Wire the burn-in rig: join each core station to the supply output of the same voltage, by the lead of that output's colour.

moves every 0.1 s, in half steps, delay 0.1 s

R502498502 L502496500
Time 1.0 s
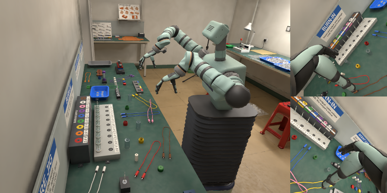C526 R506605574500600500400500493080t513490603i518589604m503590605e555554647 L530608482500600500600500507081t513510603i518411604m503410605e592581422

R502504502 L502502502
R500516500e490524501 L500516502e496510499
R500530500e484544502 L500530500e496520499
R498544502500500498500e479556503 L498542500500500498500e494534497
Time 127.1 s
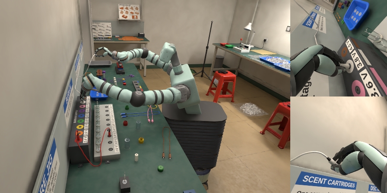C526 R410598612411539477456416531006t513529604i520548605m505549605e499607678 L402651533470595491541504409004t513468604i520450605m505453605e491625499

L510508503489500523500
L511508495508500529500
L507508491523500513500
L499506490525502495500
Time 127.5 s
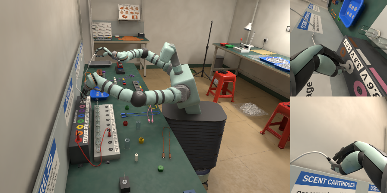C526 R411598612411538477456416531006t513529604i520548605m505549605e499607678 L403651533456589488540507409004t513468604i520450605m505453605e496628490

L494506497507502489500
L497506506487500488500t503486495i499510496
L499504506487500492500
L500504502494500497500
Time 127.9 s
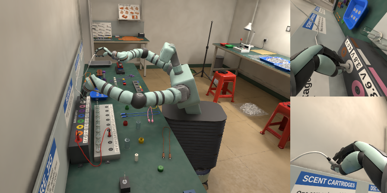C526 R410598612411539477456416531006t513529604i520548605m505549605e499607678 L402651533463592491540507409003t513468604i520451605m505453605e493627494

hold
hold
hold
hold
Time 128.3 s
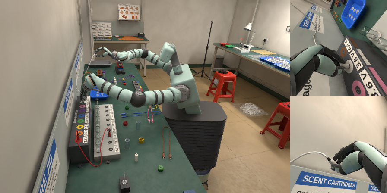C526 R410598612411539477456416531006t513529604i520548605m505549605e499607678 L402651533463592490540506409003t513468604i521451605m505453605e493627494

L502500500
L502498502t502490497i498506498m500504499
Lt501497499i499502499m500501499
Lt500501500i500499500m500499500
Lt500501500i500499500
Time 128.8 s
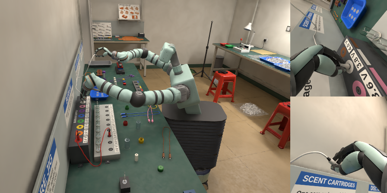C526 R410598612411539477456416531006t513529604i520548605m505549605e499607678 L402651533464593489540505409006t513469605i521450605m505452606e493627494

Lt500501500i500498500m500498500
L504498501t500502500i500498500m500498500
Lt500506500i500494500m500493500
hold
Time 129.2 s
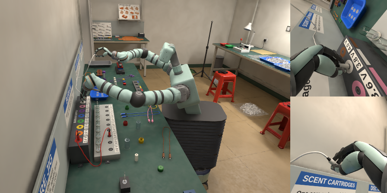C526 R410598612411539477456416531006t513529604i520548605m505549605e499607678 L402651533464593489540505409012t513472605i521447605m505449606e493627494

hold
Li499500501
L504496502m501500500
L504490502i499502500
L501482504
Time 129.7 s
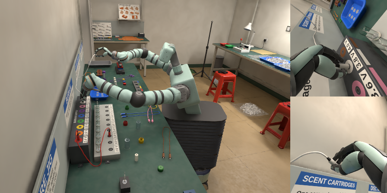C526 R410598612411539477456416531006t513529604i520548605m505549605e499607678 L402651533464593489540505409019t513476605i520444606m505445606e493626494

L501478504
L503480504
hold
L504494502
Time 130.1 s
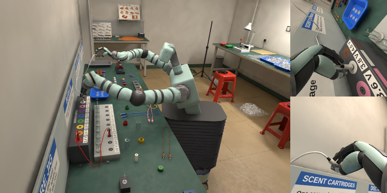C526 R410598612411539477456416531006t513529604i520548605m505549605e499607678 L402647534464593489540505409018t513476605i520445605m506445606e493625495

Lt500496500i500503500m500504500
Rt503516494i498493498m500493497 Lt500494500i500505500m500506500
Lt500494500m500506500
Lt500494500i500505500m500506500
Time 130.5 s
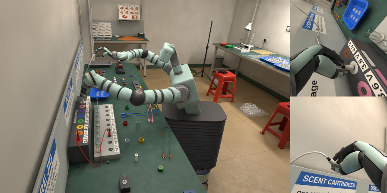C526 R410598612411539477456416531006t513529604i520548605m505549605e499607678 L402647534464593489540505409011t513472605i520449605m506449606e493625495

Lt500494500i500505500m500506500
Lt500494500i500505500m500506500
Lt500500499i500506500
L502502500t500496499i500501500m499502499
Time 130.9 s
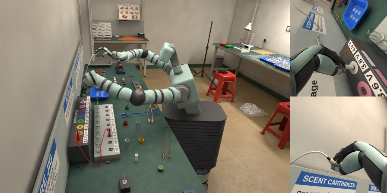C526 R410598612411539477456416531006t514530604i519549606m506549605e499607678 L402647534464593489540505409001t513468606i520454606m506456606e493625495

L500506500t501490497i499504498m499505497
Rt501515495i499491497 Lt501485496i499505498m499506497
Lt501485495i499506497m500506497
hold
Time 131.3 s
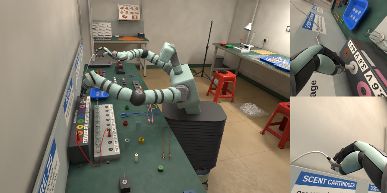C526 R411598612411539477456416531006t513530604i520549606m506549605e499607678 L402648534463592490540506409000t512465605i520454606m505458605e493625495

hold
L502506496
L505510493
L503514492
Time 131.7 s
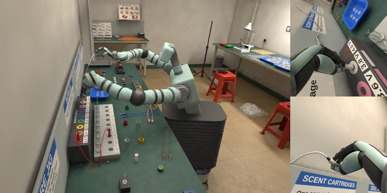C526 R410598612411539477456416531006t513530604i520549606m506549605e499607678 L402648533463592490540506409000t512465605i521454605m506458605e493626495

L499518494
L495518493
L491520493
L494522497e493504509
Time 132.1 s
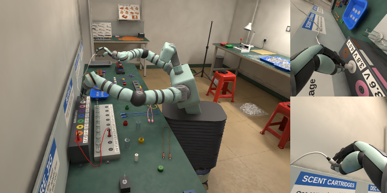C526 R411598612411538477456416531006t513530604i520549606m506549605e499608678 L402648533463592490540506409000t511465605i521454605m506459604e493626495

L498524500
L501524496
L505526493
L502526488
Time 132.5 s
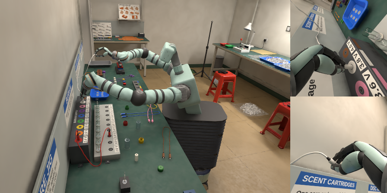C526 R411598612411539477456416531006t513530604i520549606m506549605e499608678 L402649533463592491540507409000t510466605i521455605m506460604e494626494

L498528486
L493528489
L489528493
L493528493t504489496i498506498m499502499
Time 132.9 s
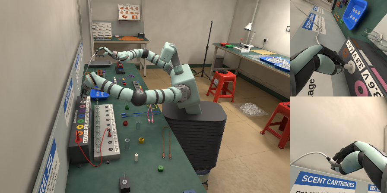C526 R411598613411538477456416531006t513530604i520549606m506549605e499608678 L402649533463592491540507409000t510465605i521453605m505460604e493626495

L499524494
L499516494t504488496i497508498m500503499
L498506498
L500498500t503492498i497507498m500503499
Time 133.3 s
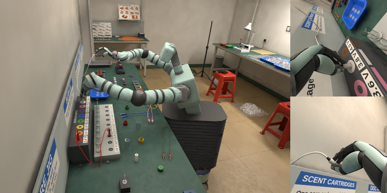C526 R411598612411539477456416531006t513530604i520549606m506549605e499608678 L402649533463592490540506409000t510465604i522451606m505458605e493626495

L502492500
Rt500514494 L502488500t503490497i497508498
L504484501t503489496i498509497m500504498
L506484503t503488496
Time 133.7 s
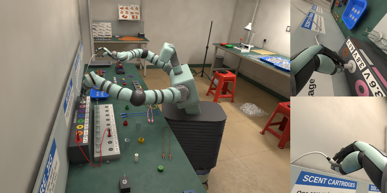C526 R410598612411539477455416531006t513530604i520548606m506549605e499607678 L402648533464593490540505408000t510465605i521451607m505458605e493625495

hold
L504494501t502490496
Lt502489496i497508497m499504498
hold
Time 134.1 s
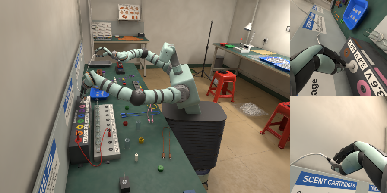C526 R410598612411539477456416531006t512530604i520548606m506549605e499607678 L402647533464593490540505409000t512464604i522454606m506459605e493624495

Lt501495497i498503498m500499499
Lt501507500i500495500m500489501
Lt500515500i500489499m500483500
Lt500517501i500489500m500483501
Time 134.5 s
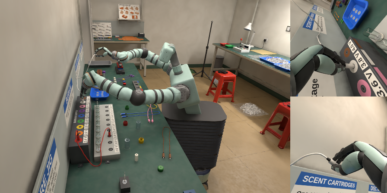C526 R410598612411539477456416531006t512530604i520548606m506549605e499607678 L402647533463592490540505409002t513466604i521450606m505454605e493624495

Rt503514495i499493497m499492496 Lt500511500i499492499m500490500
Li499497500m500497500
hold
hold
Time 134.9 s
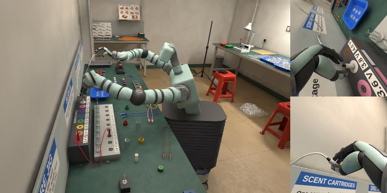C526 R410598612411539477456416531006t513530604i520548605m505549605e499607678 L402647533464593490540505409026t513480604i520441605m505441605e493624495

hold
hold
L504494502
L506490503
L512476504
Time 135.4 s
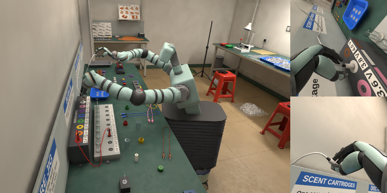C526 R410598612411539477456416531006t513530604i520548605m505549605e499607678 L402646533464593490540505409026t513480604i520441605m505441605e493624495

L516462504
L520442505
L523426509500498500500
L526420517505492495500
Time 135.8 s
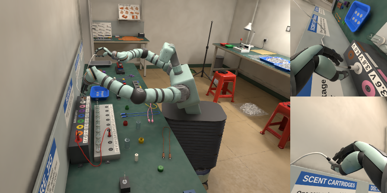C526 R410598612411539477456416531006t513530604i520548605m505549605e499607678 L405637534463592489540505409026t513480604i520441605m505441605e495619495

L527424526509484489500t500502500i500498500m500498500
L527440538514474484500e499462522
L530454546521466478500e502464518
L532462550523460477500
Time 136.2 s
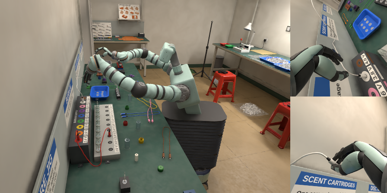C526 R410599612411539477455416531006t513530604i520548605m505549605e499608678 L411623540474596493555508417029t513481604i520440605m505440605e495610498

R506494501 L534464553523458475500
R510498497 L536468553526458473500
R515500494 L534468553526458473500
R528504487 L532468552526458473500
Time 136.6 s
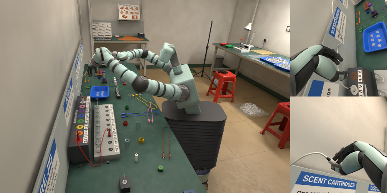C526 R411598611411539477456416531006t513530604i520548605m505549605e499608679 L419616552494600506580509440030t513482604i520439605m505439605e496603501

R543508481 L534468553525456475500
R551510476e495508495 L536468551523456475500
R556510473e495506493 L536468551524458473500
R556510473498502500500e495502491 L534470551526458473500
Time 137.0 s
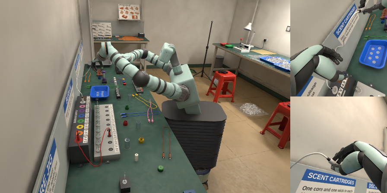C526 R420601607411538477456416531006t513530604i520548605m505549605e499609679 L426609564509596525595499470030t513482604i520439605m505439605e498597505

R554512473 L534470551525458475500
R554512473500500500500 L536470551525458475500
R554510473 L536468551525458475500
R554510475e490508481 L534470549523458475500
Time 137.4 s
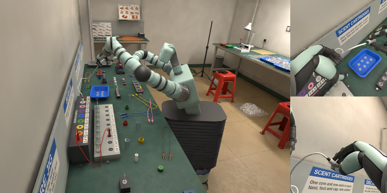C526 R432604601411538477456416532006t513530604i520548605m505549605e497610676 L433603576515587547598483500030t513482604i520439605m505439605e500591509

R549510476e492504483 L533472544521462476500
R539506481e492508485 L526478534516472482500
R524504489 L515488522511482489500
R511502495 L509492511505492495500
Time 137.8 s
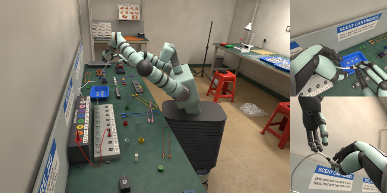C526 R441606596411538477456416532006t513530604i520548605m505549605e496611673 L439598585514577562592466521030t513482604i520439605m505439605e502586512

L504496502
R504496501 L502496500500500500500
hold
hold
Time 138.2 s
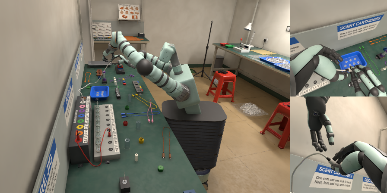C526 R442607596411538477456416532006t513530604i520548605m505549605e496612673 L439597586514576563591464522030t513482604i520439605m505439605e502586513

hold
L502498498
hold
hold
hold
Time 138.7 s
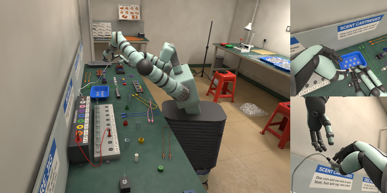C526 R442607596411538477456416532006t513530604i520548605m505549605e496612673 L439597586514576563591465522030t513482604i520439605m505439605e502586513

L503504504502502500500
L505512509
L504520515504504499500
L505526521506506499500
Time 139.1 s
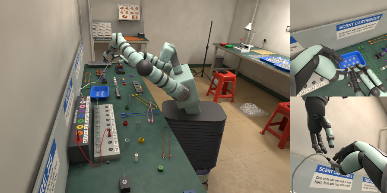C526 R442606596411538477456416532006t513530604i520548605m505549605e496612673 L440600588516575565591464520030t513482604i520439605m505439605e501587512

L507526523504506499500
L506520519504504499500
L504512513
L505504507
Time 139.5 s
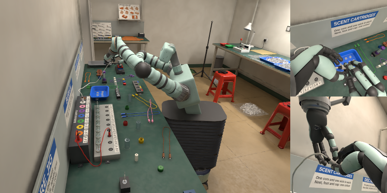C526 R442607596411538477456416532006t513530604i520548605m505549605e496612673 L440605592518573566591462516030t513482604i520439605m505439605e499590512

hold
hold
L502498500t500498500i500503500m500502500
Lt500495500i500505500m500505500
Li500505500
